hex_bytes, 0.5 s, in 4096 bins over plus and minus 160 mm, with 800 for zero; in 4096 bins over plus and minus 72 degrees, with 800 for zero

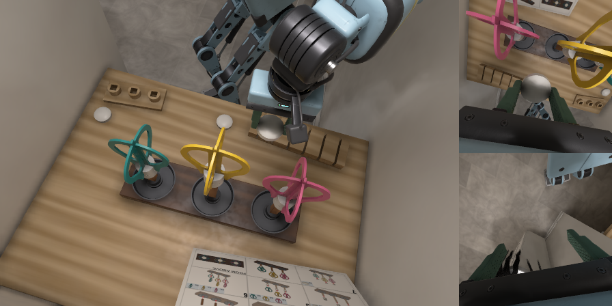R -296 434 1149, 0 100 0, 43 0 -90, 110. L 112 481 259, -1 100 0, -98 -1 20, 50. Base. Camera 834, 6 92 38, 100 -7 0

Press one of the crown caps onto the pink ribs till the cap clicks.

800800800800800800000BC347F6B8800800800A27800800800
